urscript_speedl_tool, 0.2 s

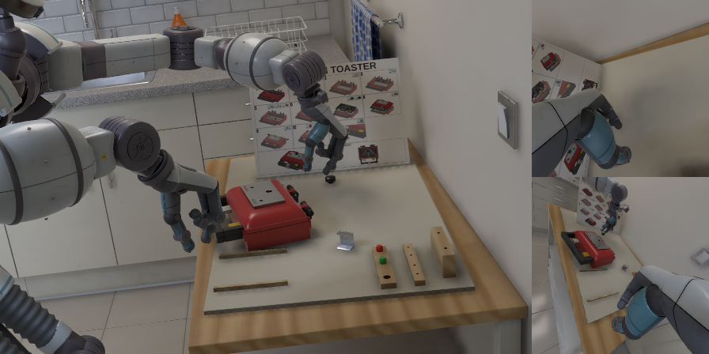R -192 576 1249, 0 100 0, 75 0 66, 7, tips 22 39 153, 24 78 155, 8 54 93. L 57 676 1825, -39 91 -14, -77 -41 -49, 24, tips 22 -26 153, 22 -87 155, 9 -54 92. Base. Camera 754, -4 35 93, 99 11 0

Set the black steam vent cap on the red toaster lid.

speedl(in_tool([0.000, 0.000, 0.000, 0.00, 0.00, 0.00]), a=5) # right
rq_move(240) # right
set_thumb([0.000, 0.000, 0.000]) # right
set_index([0.000, 0.000, 0.000]) # right
set_middle([0.000, 0.000, 0.000]) # right
speedl(in_tool([-0.033, -0.078, 0.008, 0.61, 0.14, -0.16]), a=5) # left
rq_move(206) # left
set_thumb([0.000, -0.019, 0.000]) # left
set_index([0.001, 0.002, 0.000]) # left
set_middle([0.000, 0.000, 0.000]) # left
set_base([0.000, 0.000, 0.00])
